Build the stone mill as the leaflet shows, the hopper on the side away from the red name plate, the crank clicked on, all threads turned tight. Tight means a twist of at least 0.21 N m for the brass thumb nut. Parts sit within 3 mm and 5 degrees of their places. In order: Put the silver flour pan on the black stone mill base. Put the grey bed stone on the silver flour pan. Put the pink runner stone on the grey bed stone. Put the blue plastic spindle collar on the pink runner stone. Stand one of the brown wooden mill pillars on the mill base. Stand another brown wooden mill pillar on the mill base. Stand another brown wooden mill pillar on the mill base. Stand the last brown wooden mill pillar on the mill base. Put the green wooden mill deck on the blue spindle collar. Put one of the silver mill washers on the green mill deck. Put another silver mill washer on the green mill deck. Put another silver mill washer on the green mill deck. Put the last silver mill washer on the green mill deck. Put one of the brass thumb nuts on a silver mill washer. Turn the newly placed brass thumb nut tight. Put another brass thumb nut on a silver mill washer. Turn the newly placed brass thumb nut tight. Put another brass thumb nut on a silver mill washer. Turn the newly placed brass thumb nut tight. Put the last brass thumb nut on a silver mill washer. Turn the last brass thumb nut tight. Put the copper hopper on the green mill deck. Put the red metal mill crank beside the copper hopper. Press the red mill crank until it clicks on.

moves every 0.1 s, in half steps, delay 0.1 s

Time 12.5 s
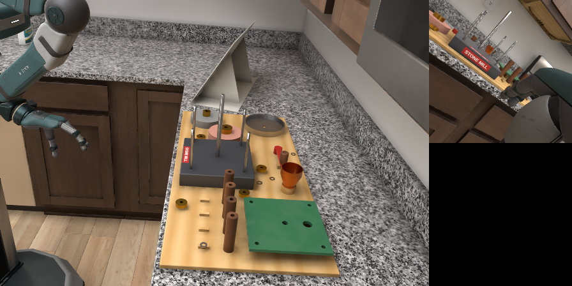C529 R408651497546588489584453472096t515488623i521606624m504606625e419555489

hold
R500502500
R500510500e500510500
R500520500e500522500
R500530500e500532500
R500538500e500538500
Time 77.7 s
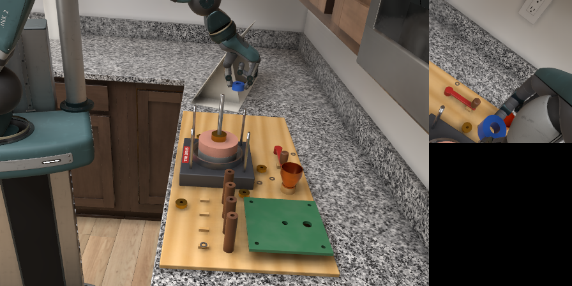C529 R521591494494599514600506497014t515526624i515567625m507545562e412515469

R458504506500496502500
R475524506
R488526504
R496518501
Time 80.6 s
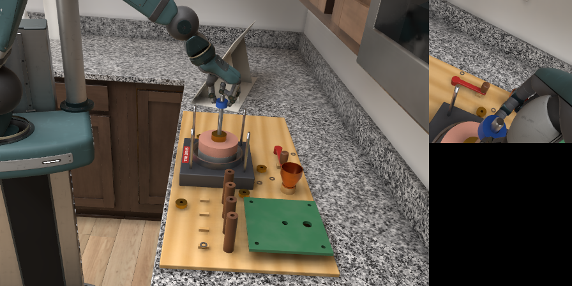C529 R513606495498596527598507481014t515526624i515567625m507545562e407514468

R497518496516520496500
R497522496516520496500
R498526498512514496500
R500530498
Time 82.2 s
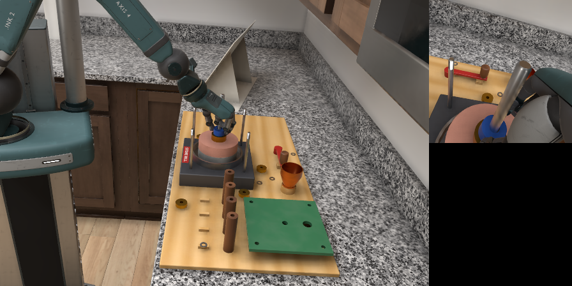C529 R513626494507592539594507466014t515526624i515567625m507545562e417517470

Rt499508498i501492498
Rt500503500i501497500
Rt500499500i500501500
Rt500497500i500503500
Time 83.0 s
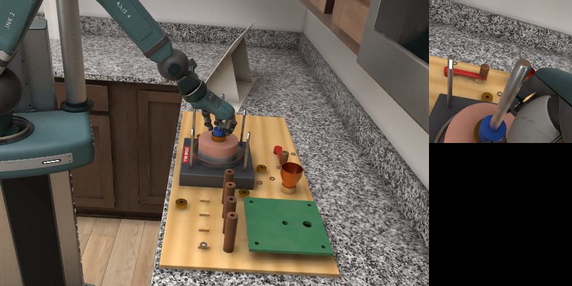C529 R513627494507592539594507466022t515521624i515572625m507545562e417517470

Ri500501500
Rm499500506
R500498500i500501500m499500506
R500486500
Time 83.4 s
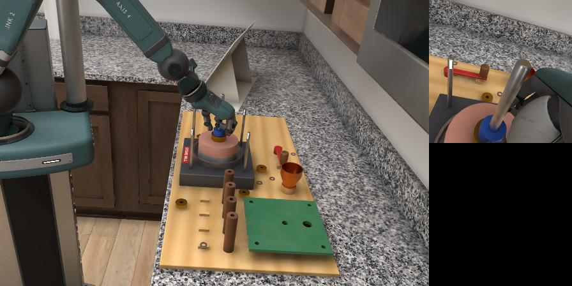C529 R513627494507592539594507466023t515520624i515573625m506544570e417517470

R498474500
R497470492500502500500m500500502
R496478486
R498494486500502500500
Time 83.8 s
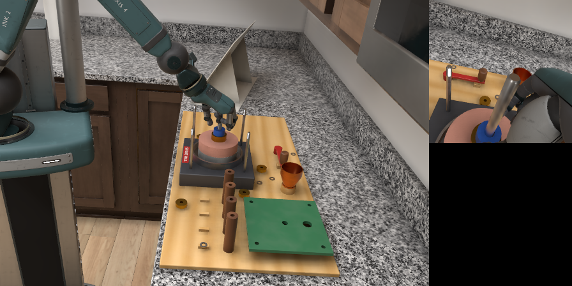C529 R512622493508592539593507465023t515520624i515574625m506544574e414516469

R498508488500502500500
hold
R500504498
hold
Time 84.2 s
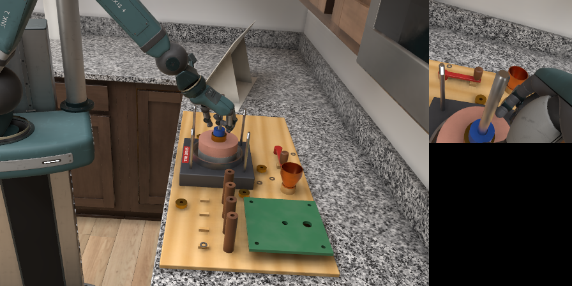C529 R512623491508592539593507464023t515520624i515574625m506544574e414516468

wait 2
Rt500496501i500505501m500500504
Rt500486502i502515502m499502520
Rt500476501i505524501m499522542
Rt501473498i507525498m499555545
Rt501481497i506517497m501554530
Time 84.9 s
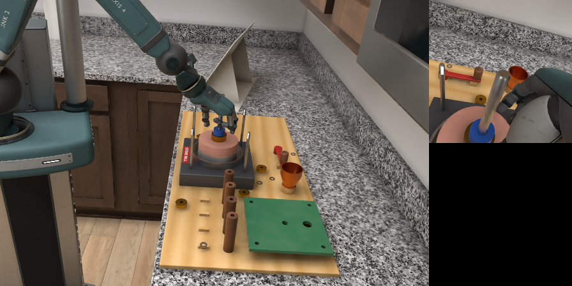C529 R512623491508592539593507464037t514512626i516584627m505543587e414516468

Rm501541509
Rt500496499m501519500
Rm501509499
R500498498t500506501i501494501m501494500
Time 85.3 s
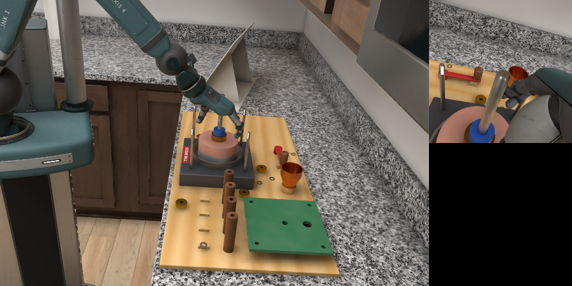C529 R512623491508592539593507464096t515489623i523605624m506603626e414516468

R500486498t500512501i501488501m500488500
R499470496498500500500t500513501i500487501m500488500
R501448482494496501500t500512500i500489500m500489500
R504438461488492502500t500511500i500489500m500488500
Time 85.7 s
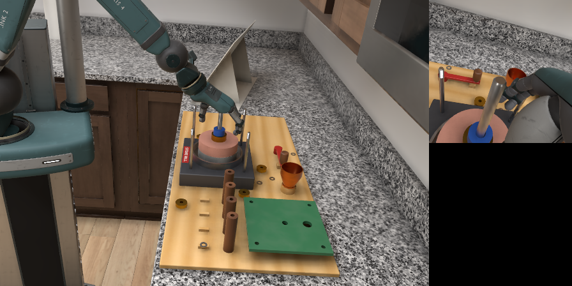C529 R512620491508592538593507464080t516499625i524594626m506595625e412515468

R507454438480488503500t500512500i500490500m500488500
R508482420474482504500t500512500i500489500m500488500
R511506413470480504500t500511500i500489500m500488500
R511522413470478503500t500510500i500490500m500495500
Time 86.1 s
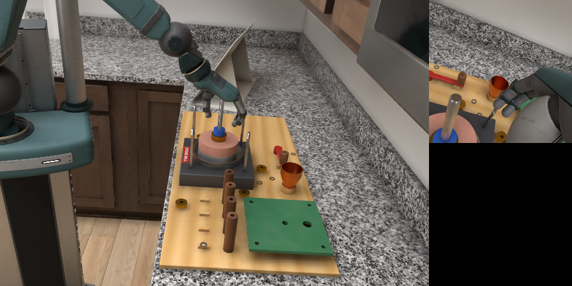C529 R513611481504596529595505470057t516511625i524583626m506582626e408514465

R509534416472478500500t500502500m500495500
R506540420474480500500t500503500m500497500
R505546437480486499500t500501499i500498499m500498499
R504548457486490498500t500506499i500496499m500497499
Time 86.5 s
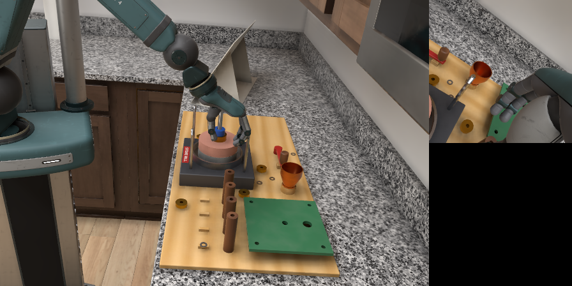C529 R515616464500600509599501485038t516520625i524572626m506573626e413515462

R501540478t500501500i500499500m500499500
R499526490t500505500i500498500m500497500
R499510496t500499500i500502500m500501500
R500502498500500500500i500502500m500501500
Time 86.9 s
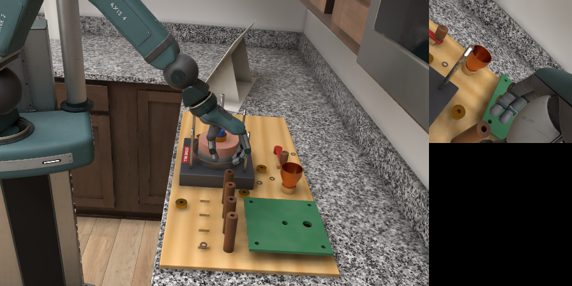C529 R515625456500600500600500491032t516523624i524569625m506571625e418517460

hold
hold
hold
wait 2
R508514499
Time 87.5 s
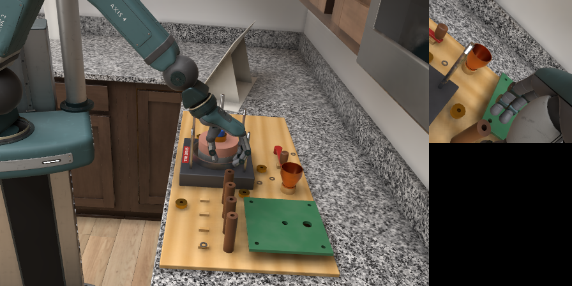C529 R515626455500600500600500491034t515522624i524571625m506571625e418518460

R516526498
R518538497
R514544498
R506538499
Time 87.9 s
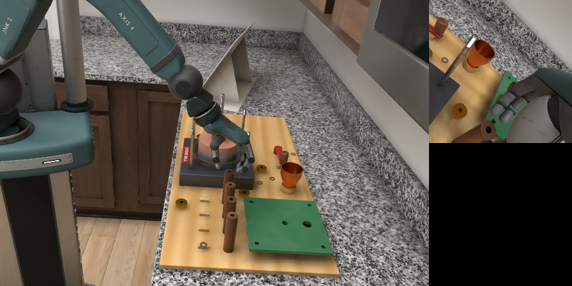C529 R518632455500600500600500491034t515522624i524571625m506571625e423520460

R502526500
R500512500
hold
hold
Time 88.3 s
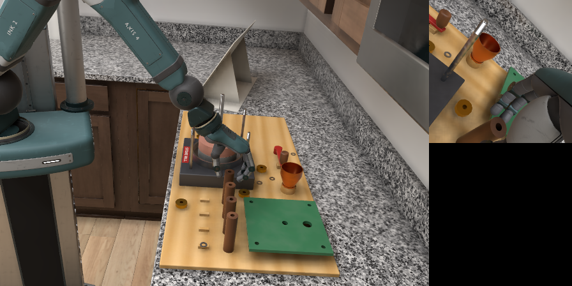C529 R519637455500600500600500491034t515522624i524571625m506571625e427522460

Rt500504500i500496500m500496500
hold
Ri500495500m500495500
Rt500503500i500495500m500495500
Rt500503500i500495500m500496500
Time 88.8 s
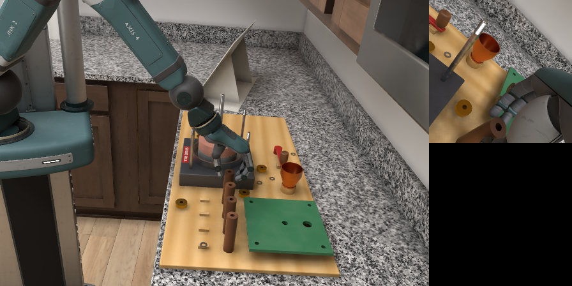C529 R519637455500600500600500491026t516526624i524567625m506567625e427522460

Ri500495500m500495500
Rt499503500i500495500m500495500
Rt499503500i500495500m500495500
Rt500499500i500497500m500501500
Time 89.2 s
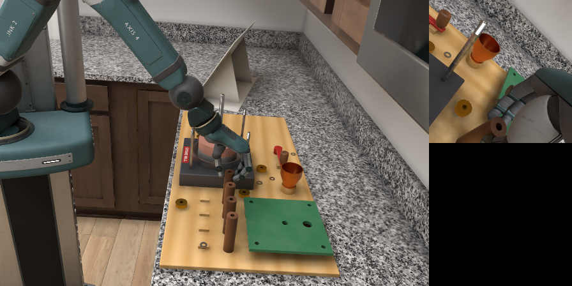C529 R519637455500600500600500491019t515528624i524562625m506562625e427522460

Rt501507498i499497499m500497498
Rt502516496i499495498m500494497
Rt502519494i499493497m500492496
Rt501514497i499495498m500494498
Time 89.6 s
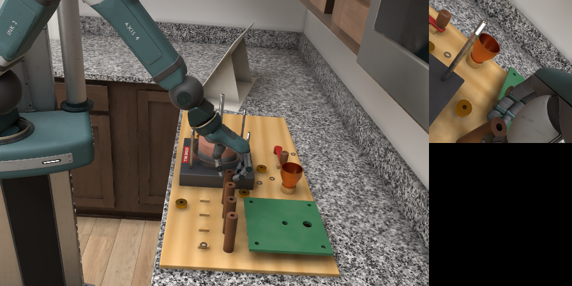C529 R519637455500600500600500491016t515529624i524560625m506561625e427522460

Ri499493498m499492498
Rt501513496m499492497
hold
hold
R500490500
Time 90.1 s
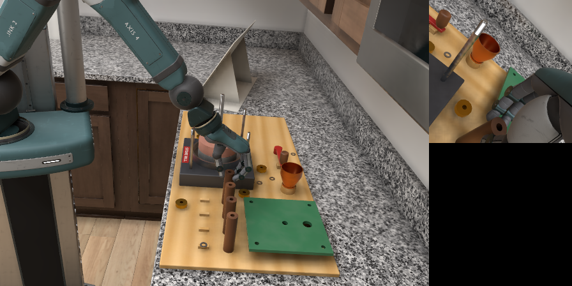C529 R519637455500600500600500491015t515530624i524559625m506561625e427522460

R500478500
R498464500
R498452500
R500430500
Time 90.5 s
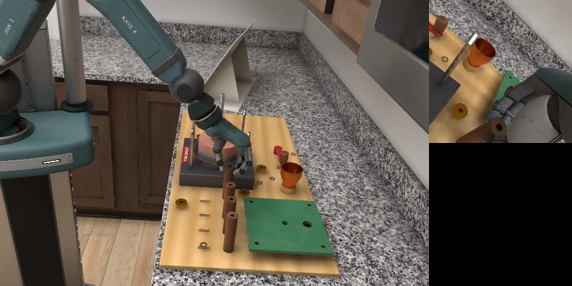C529 R519631455500600500600500491015t515530624i524559625m506561625e424521460

R500406500
R500392500
R501390506500498500500
R504394524500494502500
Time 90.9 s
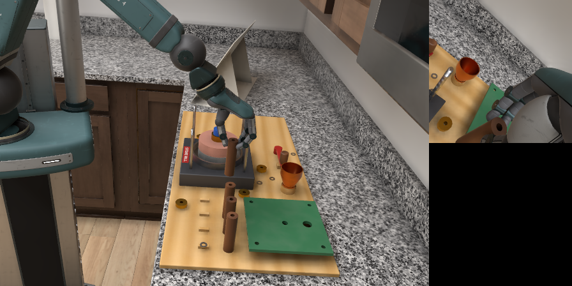C529 R519612455500600500600500491015t515530624i524559625m506561625e415516461

R509404545500490502500
R515428573500484500500
R520452594500480500500
R522472608500480500500t502515496
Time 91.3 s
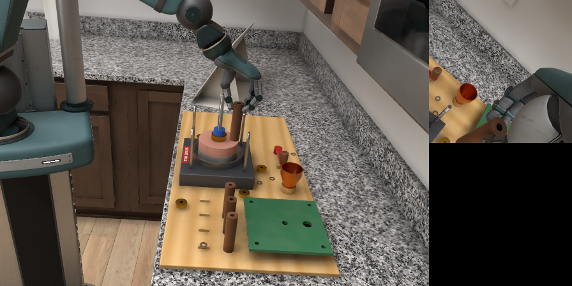C529 R521594466500600500600500500015t515530624i524559625m506561625e408514463

R523484612502480500500t502517495i498492497m500492497
R523488614502480500500t502519494i498491497m500491496
R523490614500480500500t502520494m499490496
R521492612500480500500m499490496
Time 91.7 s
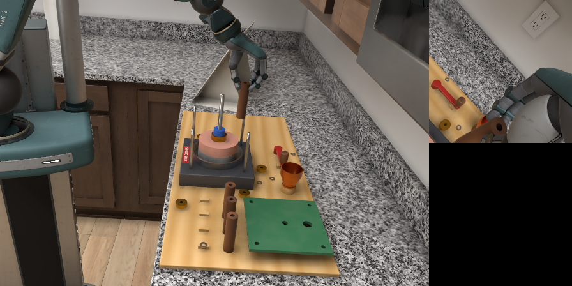C529 R526590489500600500599500515015t516530624i524559625m507561625e413515468

R520496608500482500500
R516504593502484500500
R513510573502488498500
R507516545
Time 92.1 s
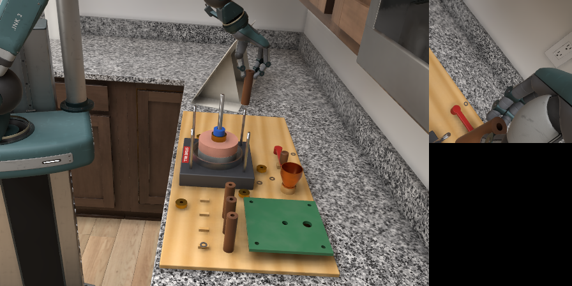C529 R531590509499600500596501527015t516530624i524559625m506561625e420519474

R502516524
R499512508500498500500
hold
R500500502500500500500
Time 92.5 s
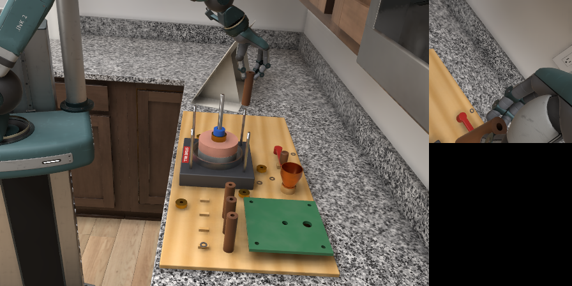C529 R531593513500600500596500529015t516530624i524559625m506561625e422521476

hold
R498500500
R498506498500500498500
R496514499499498496500
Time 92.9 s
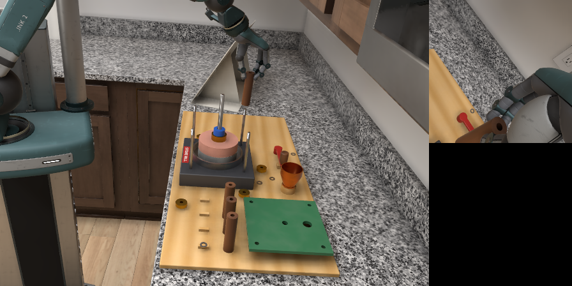C529 R531593513500600500596500529015t516530624i524559625m506561625e422521476

R498518498499498496500
R498516500
R500514500
R498512500
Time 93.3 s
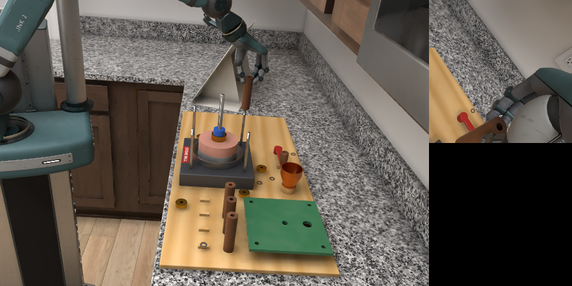C529 R531596513502600500595498530015t516530624i524559625m506561625e422521476

hold
hold
hold
R500512500
R500530500
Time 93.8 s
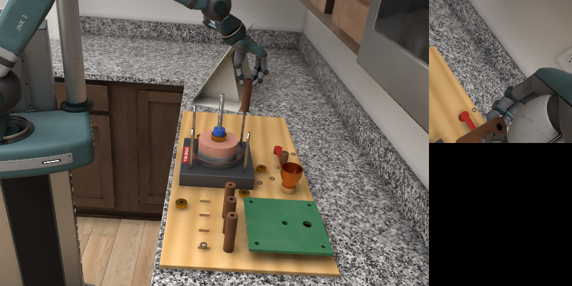C529 R531598513502600500595498530015t516530624i524559625m506561625e422521476

R500554500
R500572500
R498590498
R502584500
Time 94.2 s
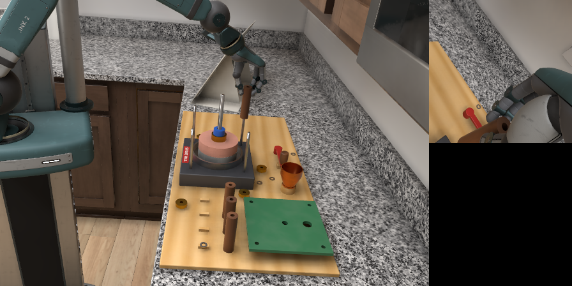C529 R531607513502600500595498530013t517531624i524558625m506561625e425523477

R498572498t499519494
R500562498
R500544498
R500528498
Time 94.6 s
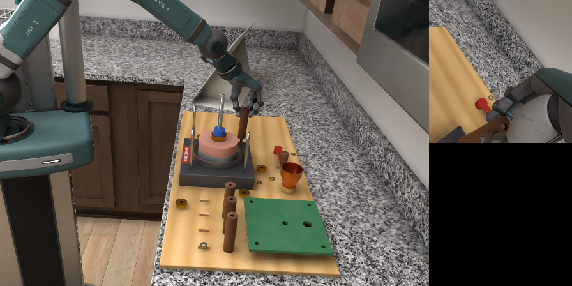C529 R531623513502600500595498530013t517531624i524558625m506561625e431526479

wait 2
R500500498
hold
Rt498514496i498494498m500492497
Rt499505499i499498499m500497499
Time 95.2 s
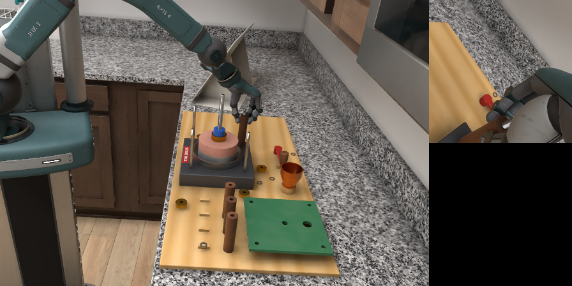C529 R531627513502600500595498530014t517531624i524558625m506561625e432528479

Rt500499500i500501500m500501500
Rt500497500i500503500m500503500
Rt500495500i500505500m500505500
Rt499490500i500513500m500510500
Rt498493500m500508500
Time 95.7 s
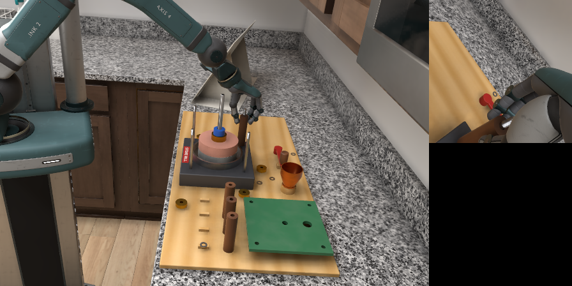C529 R531627513502600500595498530022t517526624i524563625m506565626e432528479

Rt498497500i500507500
Ri500501500
hold
Rt500501500
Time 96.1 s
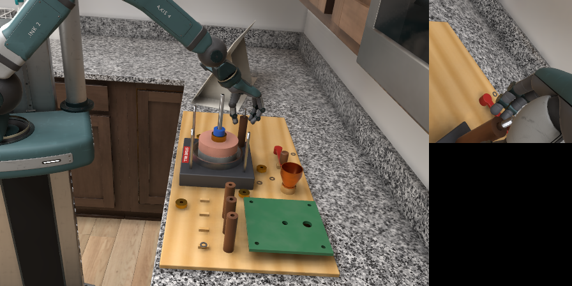C529 R531627513502600500595498530035t515522624i524571625m506572626e432528479

hold
R500496500
R500484500
R500464500
R498432498
R497406492
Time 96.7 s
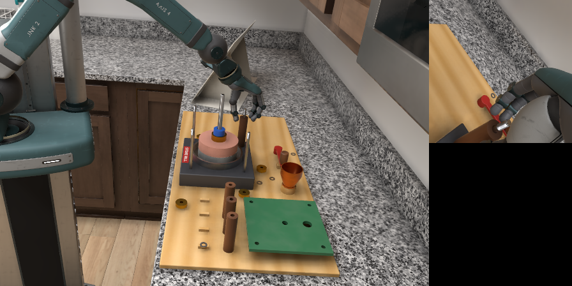C529 R531625513502600500595498530034t515522624i524571625m506572626e431526479

R493400469500504500500
R487410443500510500500
R481440416500516502500
R476470396500518502500
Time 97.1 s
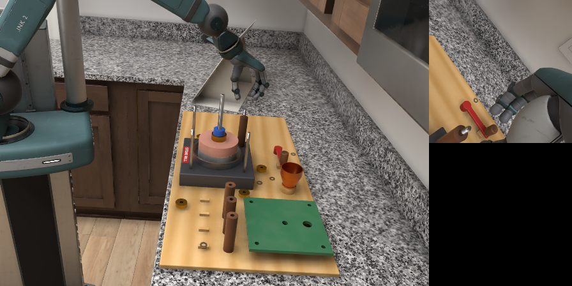C529 R530604507502600500596498527034t515522624i524571625m506572626e422520474

R477492386500520502500
R476500382500522500500
R476504380500522502500
R476504380500522502500
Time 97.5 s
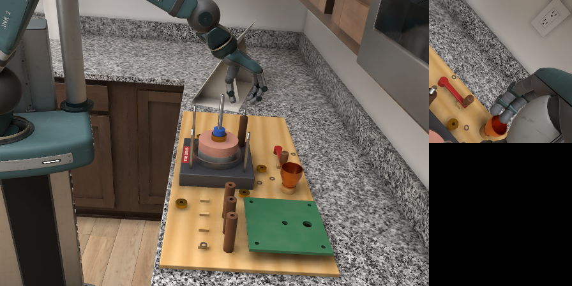C529 R525600485502600500599498512034t515522624i524571625m506572626e414516468

R476506380500524502500
R474508383500524502500
R474518385498524502500
R477534390498522500500
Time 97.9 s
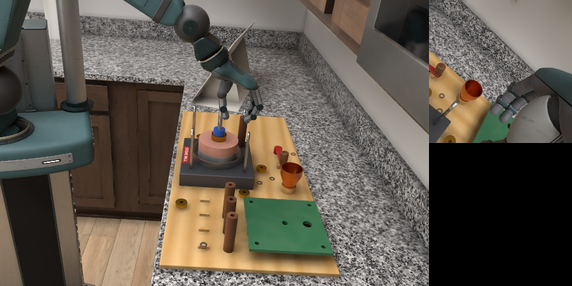C529 R519601462501600501600499495034t515522624i524571625m506572626e409514462

R483564412498518500500
R488586437500512500500
R493588465500506500500
R496576484
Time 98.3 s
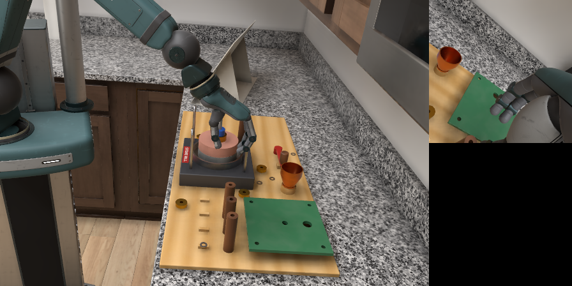C529 R516611445500600500599500483034t515522624i524571625m506572626e412515458

R497552494
R500530498500500500500
R500514498
hold
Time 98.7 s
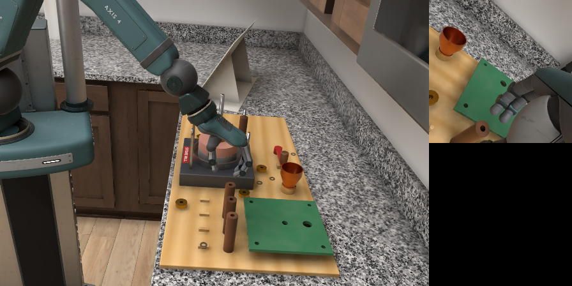C529 R515625442500600500598500481034t515522624i524571625m506572626e418518457

hold
hold
R508512499
R516526498
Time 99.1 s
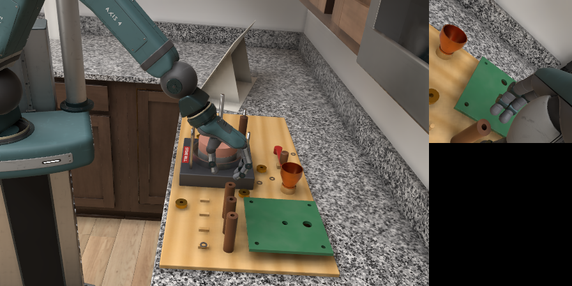C529 R515626442500600500598500481034t515522624i524571625m506572626e419518457

R517538495
R516542496
R508538499
R502526500
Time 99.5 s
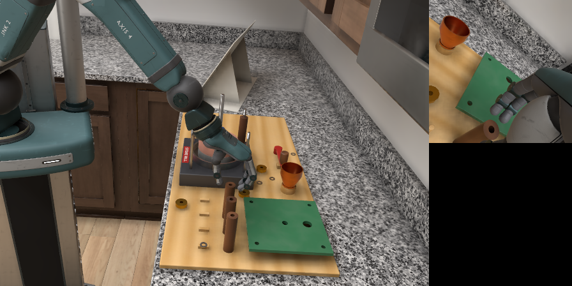C529 R519634441500600500598500481034t515522624i524571625m506572626e425522455

R500512500
hold
hold
R498500500
Rt500505500i500495500m500494500
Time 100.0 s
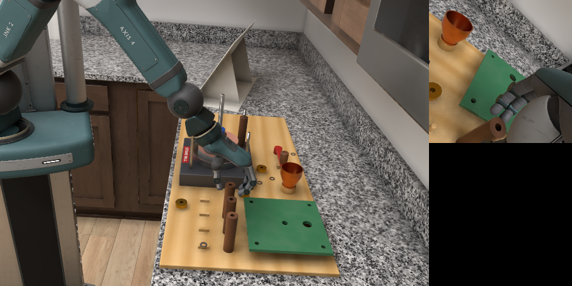C529 R519636441500600500598500481034t515522624i524571625m506572626e427523455

hold
Rt500505500i500495500m500494500
Rt500505500i500495500m500494500
Rt500504500i500495500m500494500
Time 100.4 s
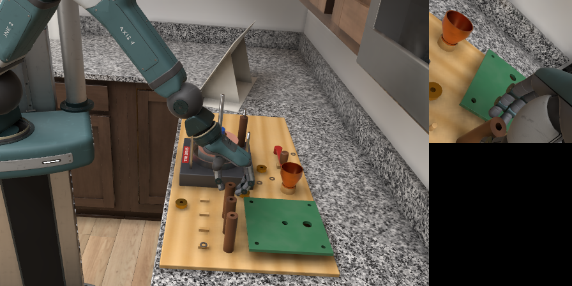C529 R519637441500600500598500481024t515527624i524566625m506566626e427523455

Rt500504500i500495500m500494500
Rt500499500i500495500m500499500
Ri500494500m500500499
Rt500503499i500499500m500497499
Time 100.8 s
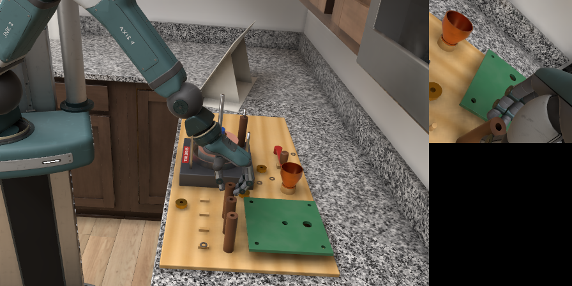C529 R519636441500600500598500481019t515528625i524561626m506562626e427523455

Rt501513497i499497499m500493498
Rt501519495i498495498m500491497
Ri498494497
Ri499493497m499491496
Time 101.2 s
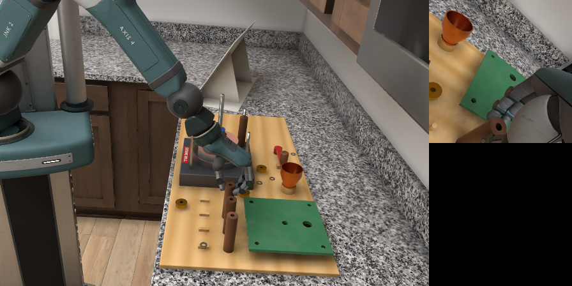C529 R519636441500600500598500481016t516530624i524560626m507561626e427523455

Rt501517495
Rm499490496
Rt501518495
Ri498493498
R500498500t501519494i498492498
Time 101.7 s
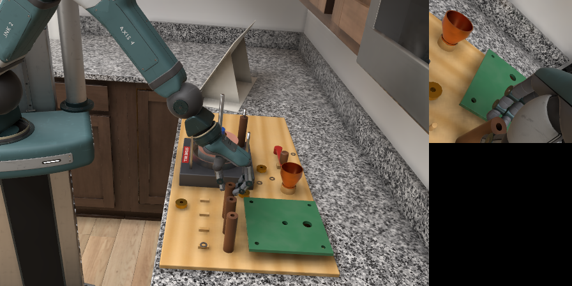C529 R519637441500600500598500481015t516530625i524560625m506561626e427523455

R500490500i498492497m500489495
R500478500
R500466502500498500500t501519494i499491497
R503456506t501520493
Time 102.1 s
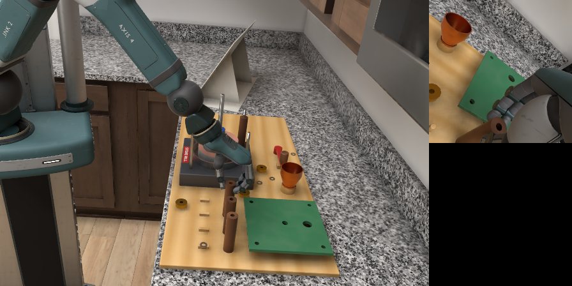C529 R519635441500600500598500481015t516530625i524560625m506561626e426522455

R507436521500496500500
R512418539500492500500t501521493m499488495
R516410554500488500500
R519412562500486500500
